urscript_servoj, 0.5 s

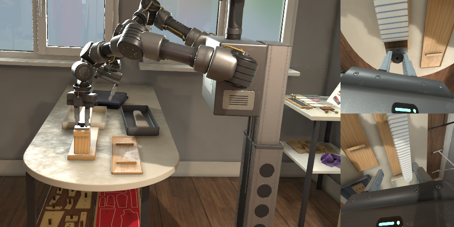R joints 121 22 -127 107 -53 1 -102, 587 -183 219, 34 5 -94, 94 7 34, 79. L joints 104 -10 -131 54 -61 36 -127, 635 36 147, 0 1 -100, -97 26 0, 29. Torso joints 735. Base. Camera 384 1603 614, -6 -97 -25, -100 5 6
servoj([2.1133, 0.3902, -2.2245, 1.8714, -0.9219, 0.0211, -1.7860]) # right
rq_move(72) # right
servoj([1.8197, -0.1763, -2.2844, 0.9357, -1.0697, 0.6293, -2.2175]) # left
rq_move(188) # left
set_torso([0.735])
set_base([0.000, 0.000, 0.0000])

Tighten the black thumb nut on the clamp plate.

servoj([1.8473, -0.1852, -2.3563, 0.9756, -0.9773, 0.6708, -2.4592]) # left
rq_move(165) # left
set_base([0.000, 0.000, -0.0001])
